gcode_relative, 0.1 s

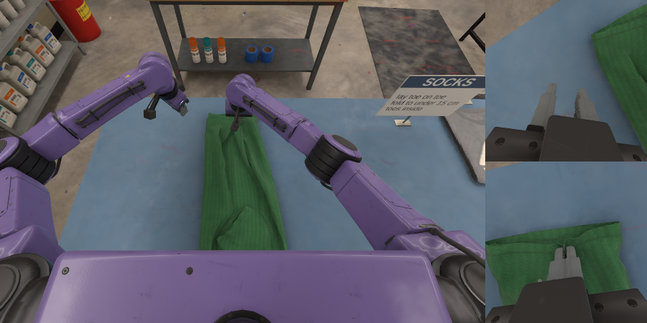R 642 19 865, 25 7 -97, 2 -100 -6, 4. L 606 217 970, 29 1 -96, -60 -78 -19, 30. Base. Head 0 63. Camera 113 0 1535, 45 0 -89, 0 -100 0

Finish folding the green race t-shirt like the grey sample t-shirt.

T1 G91 G1 X-0.1 Y-0.8 Z-0.1 A0.0 B0.0 C0.0 S1.4
